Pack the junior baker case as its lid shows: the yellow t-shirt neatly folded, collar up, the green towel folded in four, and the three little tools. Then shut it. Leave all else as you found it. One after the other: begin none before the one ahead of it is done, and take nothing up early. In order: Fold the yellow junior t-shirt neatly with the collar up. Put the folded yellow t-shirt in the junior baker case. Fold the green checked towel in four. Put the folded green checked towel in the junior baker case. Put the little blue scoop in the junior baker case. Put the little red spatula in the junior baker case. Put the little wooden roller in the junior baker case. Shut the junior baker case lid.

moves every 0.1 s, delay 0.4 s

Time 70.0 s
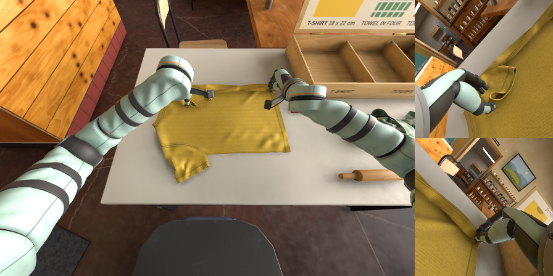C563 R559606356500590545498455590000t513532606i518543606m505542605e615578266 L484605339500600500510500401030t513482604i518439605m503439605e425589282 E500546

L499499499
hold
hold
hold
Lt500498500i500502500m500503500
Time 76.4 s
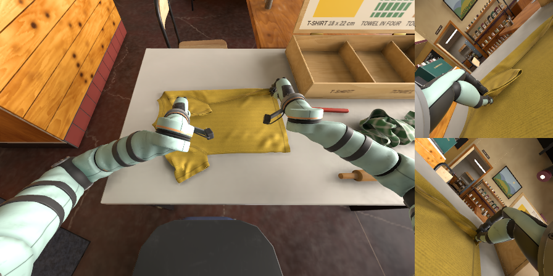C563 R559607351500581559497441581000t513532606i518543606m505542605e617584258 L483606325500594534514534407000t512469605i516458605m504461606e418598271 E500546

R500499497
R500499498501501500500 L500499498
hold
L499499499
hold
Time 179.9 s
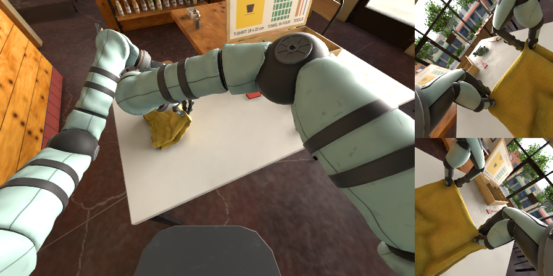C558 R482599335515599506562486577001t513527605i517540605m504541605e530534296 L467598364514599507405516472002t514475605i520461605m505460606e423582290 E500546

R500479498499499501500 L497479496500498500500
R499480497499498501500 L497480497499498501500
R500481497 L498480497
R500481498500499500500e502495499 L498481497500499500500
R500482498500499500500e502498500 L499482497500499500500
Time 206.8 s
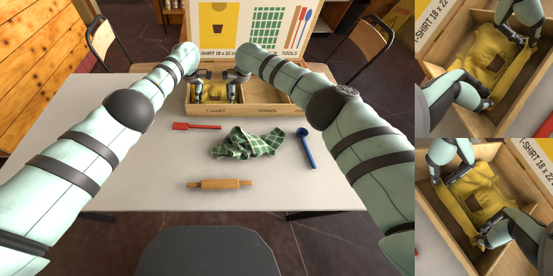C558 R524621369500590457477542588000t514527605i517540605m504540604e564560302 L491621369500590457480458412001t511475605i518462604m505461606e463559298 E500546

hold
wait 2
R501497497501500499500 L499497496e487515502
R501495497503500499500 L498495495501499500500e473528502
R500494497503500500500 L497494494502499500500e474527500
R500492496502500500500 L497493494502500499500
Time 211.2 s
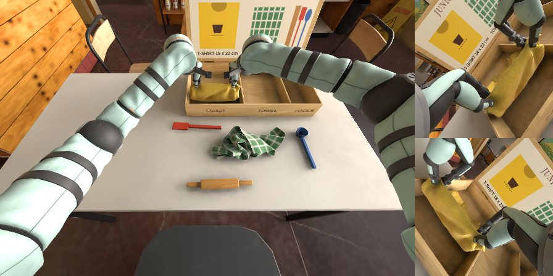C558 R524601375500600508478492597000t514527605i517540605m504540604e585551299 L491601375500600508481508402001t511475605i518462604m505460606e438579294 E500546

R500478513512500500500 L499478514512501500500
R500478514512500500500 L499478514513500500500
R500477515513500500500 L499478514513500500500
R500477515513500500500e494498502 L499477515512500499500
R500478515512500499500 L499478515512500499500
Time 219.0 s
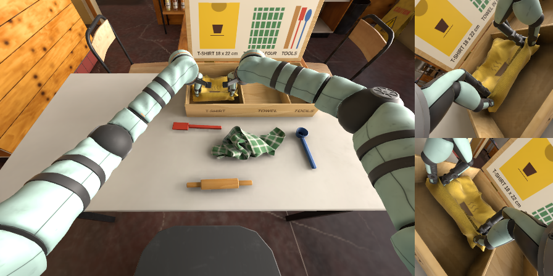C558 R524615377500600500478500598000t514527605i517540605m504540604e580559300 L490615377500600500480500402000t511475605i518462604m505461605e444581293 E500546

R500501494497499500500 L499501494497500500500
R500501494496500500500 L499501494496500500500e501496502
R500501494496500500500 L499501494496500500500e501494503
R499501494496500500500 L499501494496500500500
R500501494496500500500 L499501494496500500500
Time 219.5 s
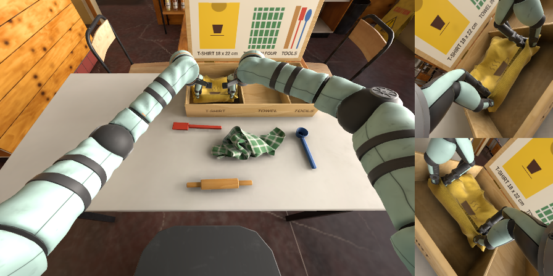C558 R525617376500600496477504597000t514527605i517540605m504540604e580559300 L491617375500600496481496402000t511475605i518462604m505461605e444581293 E500546

R500500494496500500500 L499501494496500500500
R500500494496500500500 L499501494496500500500
R500500495497500500500 L499500495497500500500
R500500496498500500500 L499500496498500500500
L499499497
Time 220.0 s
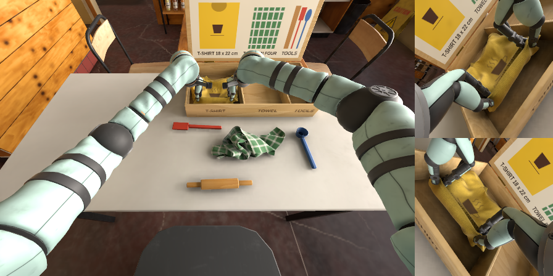C558 R524619373500599489477511597000t514527605i517540605m504540604e579559300 L491619373500599489481489403000t511475605i518462604m505461605e444581294 E500546

hold
hold
R501496500502500500500 L499495500501500500500
R501493502504500500500 L499493502504501500500
R500491503505500499500 L499491503506501500500
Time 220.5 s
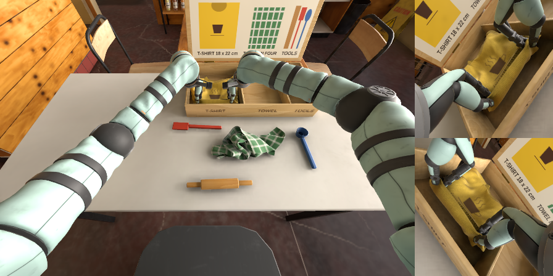C558 R524619371500599484478516596000t514527605i517540605m504540604e578559300 L491620371500599484481484403000t511475605i518462604m505461605e445581294 E500546

R500491504506500499500 L499490504506500500500
R500490505508500500500 L499490505507500500500
R500488506509500500500 L499488506509500500500
R501487508510500500500 L500487507510500500500
R500485509510500500500 L500485508510500500500
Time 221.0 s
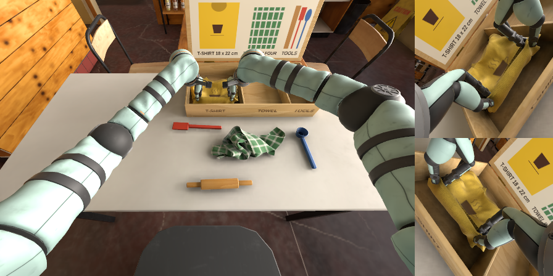C558 R524617373501599489478510597000t514527605i517540605m504540604e579558300 L491617373500599490480490402000t511475605i518462604m505461605e444581294 E500546

R500483510511500500500 L499483510512500500500
R500482511513500500500 L499481511513500500500
R500480512514500500500 L499480512514500500500
R501478514514500500500 L500478514514500500500
R501477516515500500500 L500477516515500500500
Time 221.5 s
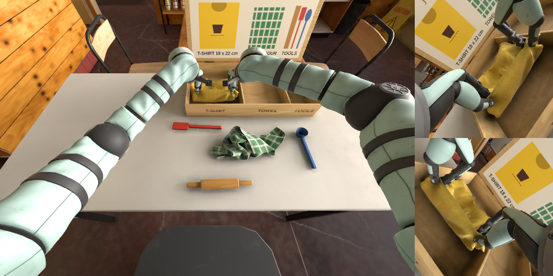C558 R524611378500600507478493597000t514527605i517540605m504540604e581557300 L491611378500600507481507402000t511475605i518462604m505461605e442581294 E500546

R500476517516500500500 L499476517515500499500
R500475518515500500500 L499475518515501499500
R500475518515500499500 L500474519515501500500
R500475518515500499500e492499503 L500474518515500500500
R500475518515500500500 L500475518515500500500
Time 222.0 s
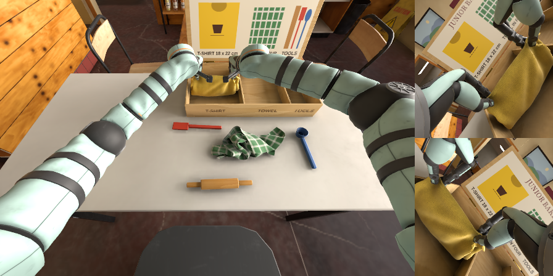C558 R524600388500595532478468592000t514528605i517540605m504540604e583556300 L491600387499595532481532407000t511474605i518462604m505461606e440579294 E500546

R500475518514500500500 L500475518514500500500
R500476518513500500500 L500476517513500500500
R500478516513500500500 L500478516513500499500
R500479515512500500500 L499479515512500499500
R500481514510500500500 L499481513510500500500
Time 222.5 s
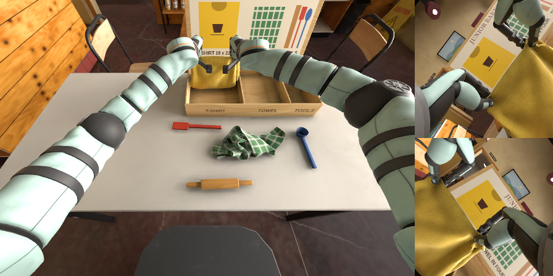C559 R524587399500583556478445581000t514528605i517541605m504540604e580556300 L491587399499583556480555419000t511474605i518462604m505461606e441575296 E500546

R500483512509500500500 L500482512509500500500
R500485510508500500500 L500485510508500500500
R500486509507500500500 L499486509507500500500
R500487508507500500500 L499487507507500500500
R500488507506500500500 L499488506506500500500
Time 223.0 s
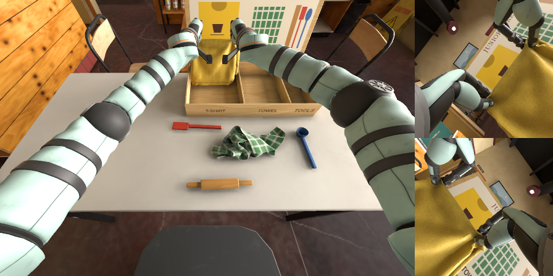C559 R524576409500570572478430568000t514528605i517541605m504540604e575557301 L491576409500570572480570432000t511474605i518462604m505461606e446569298 E500546

R500490505505500500500 L499489505505500500500
R500491504504500500500 L499491502504500500500
R500493501 L499494499
hold
hold
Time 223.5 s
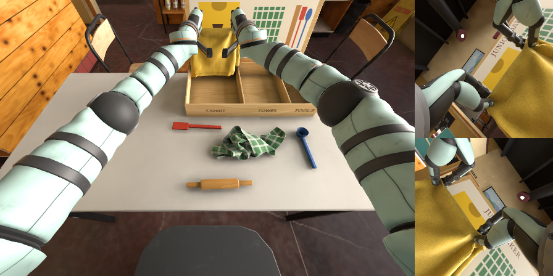C559 R524570415500561579478423559000t514528605i517541605m504540604e568557302 L491570415500561579480578440000t511474605i518462604m505461606e453563299 E500546

hold
hold
hold
hold
hold
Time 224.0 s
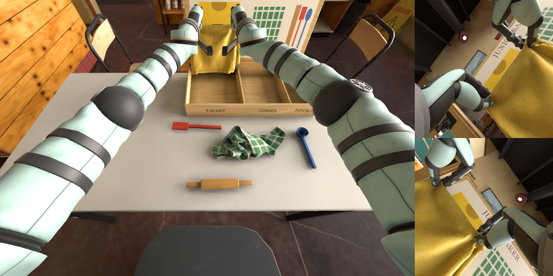C559 R524568416500559581478421557000t514528605i517541605m504540604e566557302 L491568417500559581480579442000t511474605i518462604m505461606e457559299 E500546

hold
hold
hold
hold
hold
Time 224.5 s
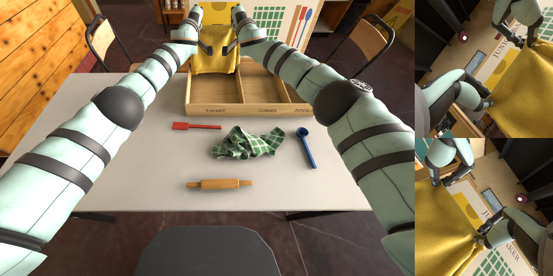C559 R524568416500559581478421557000t514528605i517541605m504540604e566557302 L491568417500559581480579442000t511474605i518462604m505461606e457559299 E500546

hold
hold
hold
hold
R500503497501500500500 L498502494
R500508496 L496507492
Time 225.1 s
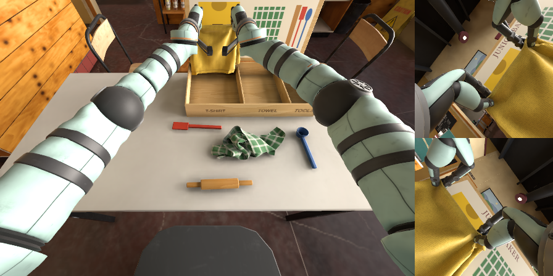C559 R524568416500559581478421557000t514528605i517541605m504540604e566557302 L491568417500559581480579442000t511474605i518462604m505461606e457559299 E500546

R500510494500500500500 L496508491
R500509492499500499500 L498507490499500500500
R500507490498500499500 L499507488497500500500
R501507487496500500500e509500498 L498507485497500500500
R500509485495500500500e511500498 L498508484496500500500
R500509484495500500500e511502498 L499509484495501500500
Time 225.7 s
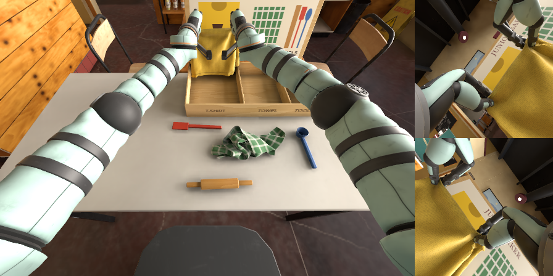C559 R524572415500559581478421557000t514528605i517541605m504540604e567560302 L491572415499559581480579442000t511474605i518462604m505461606e454563299 E500546

R500512484494500500500e510502498 L498511484494501500500
R500513485493500500500 L499512484493500500500
R501514484492500500500 L499514484492500500500e491506498
R501515483491500500500 L499515483491500500500e491505498
R501516482490500500500 L499516482490500501500
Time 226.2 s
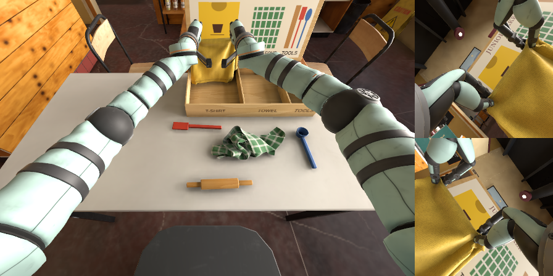C559 R524578409500564577478425562000t514528605i517541605m504540604e573561301 L490578409500564576480575437000t511474605i518462604m505461605e447572297 E500546

R500517482489500500500 L499516481489500501500
R501518481488500500500 L499517481488500500500
R500518481487500500500 L499518481487500500500
R500518481486500500500 L499518481487500500500
R501518481486500500500 L499517481487501500500
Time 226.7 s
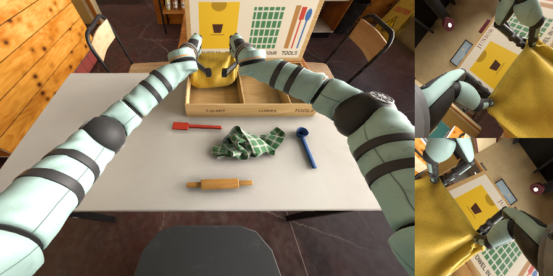C559 R524587401500575566478435573000t514528605i517540605m504540604e580562299 L490587400499575566480564426000t511474605i518462604m505461605e441577295 E500546

R501518481486500500500 L499517481486501500500
R500517482486500500500e500494501 L499517482486500500500
R500516483486500500500 L499516483486500500500
R501515484486500500500 L499515483487500500500
R501514485487500500500 L499515484487500501500
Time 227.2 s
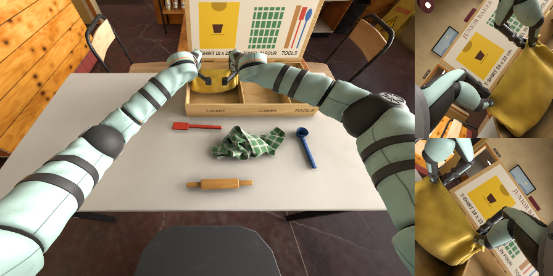C559 R524598390500588547478454586000t514527605i517540605m504540604e584561298 L490598390500589547480546413000t511475605i518462604m505461605e438582293 E500546

R501513485488500500500 L500513486487500501500
R500512487488500500500 L500511487488500500500
R500511488488500500500 L499511488489500500500
R500510489490500500500 L499510489490500500500
R501508490491500499500 L499507490491500500500
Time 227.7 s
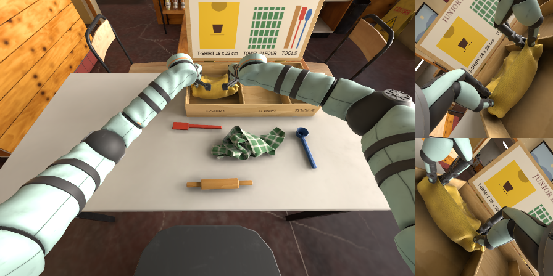C558 R524608381500597524478477595000t514527605i517540605m504540604e584560299 L490608380500597523480523405000t511474605i518462604m505461605e439585291 E500546

R501507491491500500500 L499506492492500500500
R500506492492500500500 L499506492492500500500
R500505493493500500500 L499505493493500500500
R500504494494499500500 L499504494494500500500
R501503494495500500500 L500503494494500500500
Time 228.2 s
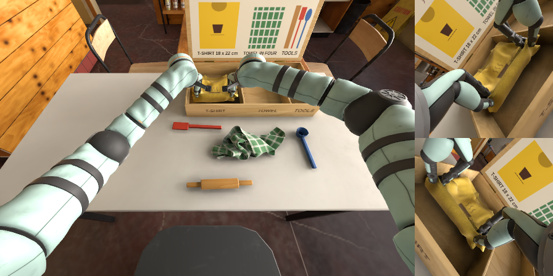C558 R524615375500600504478496597000t514527605i517540605m504540604e583560299 L490615374500600504480504402000t511474605i518462604m505461605e441585291 E500546

R501503495495500500500 L500503494495500500500
R501501496 L499501496497500500500
hold
hold
hold
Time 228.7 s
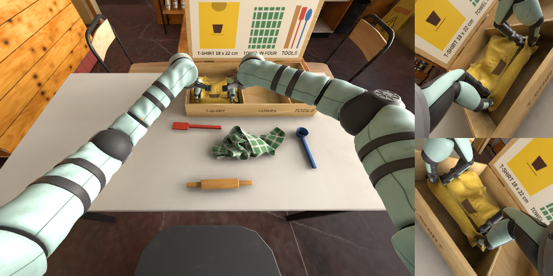C558 R524619371500600492478508597000t514527605i517540605m504540604e581560299 L490618371500600491480491402000t511474605i518462604m505461605e443584292 E500546

hold
R500499499499500499500 L500498499499500500500
R500499498497500499500 L500499499497500501500
R500499498494500500500 L500500500495500501500
R500500498492500500500 L500500500493500500500
R501501499490501500500 L499500499491500500500
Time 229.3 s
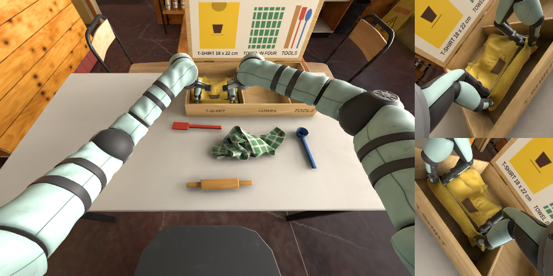C558 R524619371500599489478511597000t514527605i517540605m504540604e581561299 L490619370500599488481488403000t511474605i518462604m505461605e443584292 E500546

R500501499489501500500 L499501498489500500500
R500500498489500500500 L499500498489500500500
R500500498490500500500 L500499498490500500500
R501499498492500500500 L500499498491500500500
R501499498494500500500 L499499497494500500500
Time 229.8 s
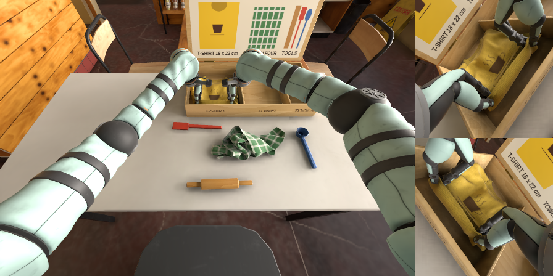C558 R524620370500597475479525594000t514527605i517540605m504540604e576561301 L490620370500597475481475405000t511474605i518462604m505461605e448579294 E500546

R500499497496500500500 L499498495497500500500
hold
hold
hold
hold
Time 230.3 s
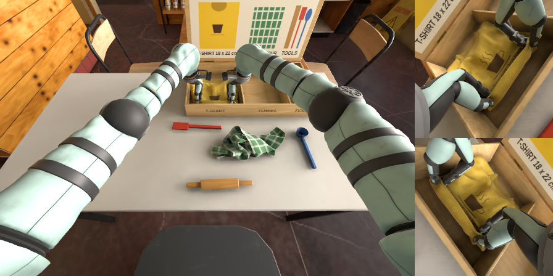C559 R524621370500591459478540589000t514527605i517540605m504540604e565561302 L491621370500592460481460410000t511474605i518462604m505462605e458566298 E500546

Rm500497499
Rt500514496i499493497m500501500 Lt502485496i499504498m499501499
Rt499505498i501506501m500508501 Lt502494498i500493501m499492500
Rt499498499i500511500m500512501 Lt501500500i500486502m499486500
Rt499497500i501513500m500512501 Lt501501500i501484501m500486500
Rt499495501i500510499m500508501 Li500486499m500488500
Rt500498501i500505500 Li500493499m500492500
Ri500501500m500501500 Li500499500
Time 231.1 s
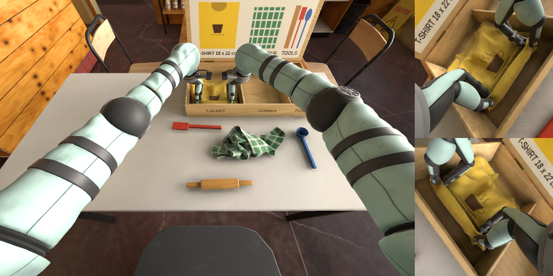C559 R524621370500591459478540589002t514528605i517543606m504542604e565561302 L491621370500591459481460410001t512474605i517461604m504459605e459565298 E500546

Ri500499500
hold
Lm500500501
Lm500501501
R500498498 Lm500502501
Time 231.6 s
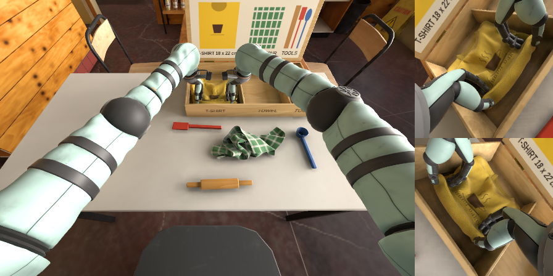C558 R524621370500591459478540589017t513525605i518555605m504554605e565561302 L491621370500591459481460410018t513475605i518445605m504443605e459565298 E500546

hold
Lm500501500
Lm500501500
hold
Lm499501500
hold
Lt507501500
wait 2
Lt505500500
Lt505500500
hold
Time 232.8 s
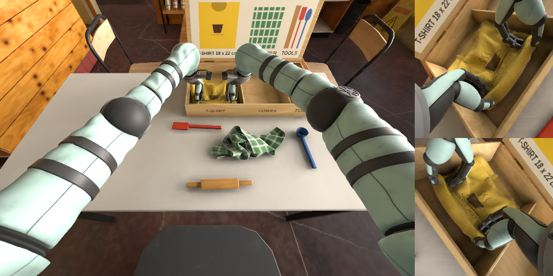C559 R524621370500591459478540589017t513525605i518554605m504554605e564561302 L491621370500591459481460410017t516476605i518446605m503446605e459565298 E500546

Lt504500500
Lt504500500
hold
Lt503500499
Lt503500499
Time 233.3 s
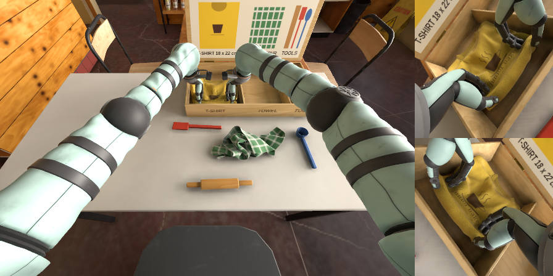C559 R524621370500591459478540589017t513525605i518554605m504554605e564561302 L491621370500591459481460410017t523476605i518446605m503446605e459565298 E500546

hold
Lt503501500
hold
Rt506499500 Lt502501500
Lt502500500
Rt506499500 Lt503500499
Rt505500499
Rt505500499 Lt502500499
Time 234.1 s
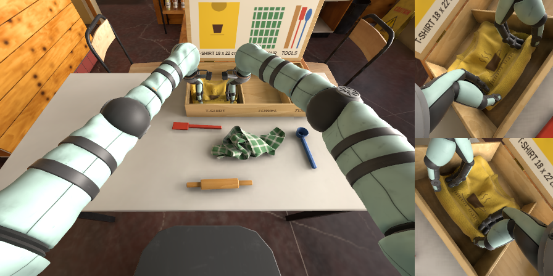C559 R524621370500591459478540589017t513525605i518554605m504554605e564561302 L491621370500591459481460410018t530477604i518446605m503446605e459565298 E500546

Rt505500500 Lt502500500
Rt504499500 Lt502500500
Rt504500500 Lt502500500
Rt503500500 Lt502500500
Rt503500500 Lt502500499
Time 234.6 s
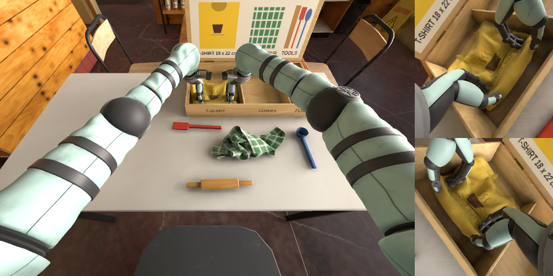C559 R524621370500591459478540589017t522524604i518554605m504554605e564561302 L491621370500591459481460410018t534477603i518446605m503446605e459565298 E500546

Lt502500499
Rt503500499 Lt502500499
Lt502500500
Rt503500499 Lt502500500
Lt502500500
Rt502500500 Lt502500499
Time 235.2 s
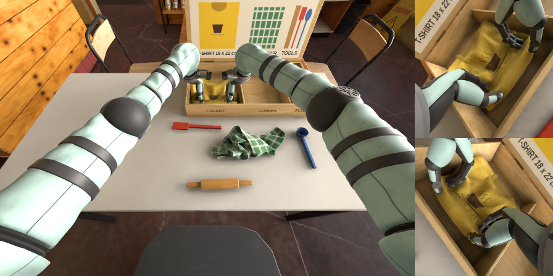C559 R524621370500591459478540589018t529523604i518554605m504554605e564561302 L491621370500591459481460410018t538477602i518446605m503446605e459565298 E500546

Rt502500500 Lt502500499
Rt502500500 Lt502500499
Rt502500500 Lt502500499
Rt502500499 Lt502500499
Rt502500499 Lt502500500
Rt502500499 Lt502500500
Rt502500500 Lt502500500
Rt502500500 Lt502499499i500504500m501505500
Rt502500500 Lt502499499i500508497m501508496
Rt502500500 Lt502500499i500508497m501508496
Rt502500499 Lt502500499i500508497m500508496
Rt502500499 Lt502500499i500508496m500507495
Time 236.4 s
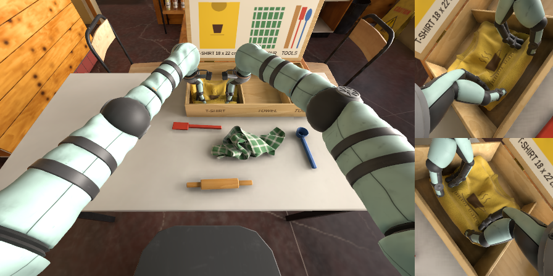C559 R524621370500591459478540589018t536523602i518554605m504554605e564561302 L491621370500591459481460410018t545477601i518446605m503446605e459565298 E500546

Rt502500499 Lt502500499i499508496m500507495
Rt502500500 Lt502500499i499507496m501507495
Rt502500500 Lt502500500i499506496m501505496
Rt502500500 Lt502500500
Rt502500499 Lt502500499
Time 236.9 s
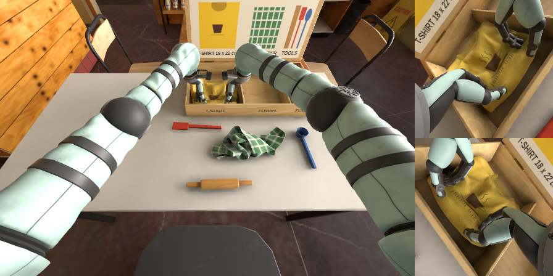C559 R524621370500591459478540589018t539524602i518554605m504554605e564561302 L491621370500591459481460410006t547476599i518458601m504458600e459565298 E500546

Rt502500499
Rt502500499 Lt502500499
Rt502500499
Rt502500499
Rt502500499 Lt502499500
